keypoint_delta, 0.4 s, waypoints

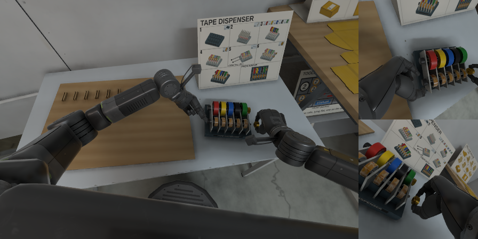R 308 557 300, 8 95 29, 7 -30 95, 10, tips 15 29 124, 15 63 125, 6 45 63, -10 42 56, -22 42 51. L 97 546 331, 63 57 -53, -5 -64 -76, 22, tips 15 -21 124, 15 -73 125, 6 -43 74, -10 -40 66, -21 -39 59. Base. Head 7 58. Camera 621, -1 87 50, 100 1 0

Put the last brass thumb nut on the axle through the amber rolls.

R498500500497497511494504491t501513496i502486495m500500500r500500500l501499501 L510515498500495501498483479t500492500i500510500m500500500r500500500l500500500 B500500500 E499500
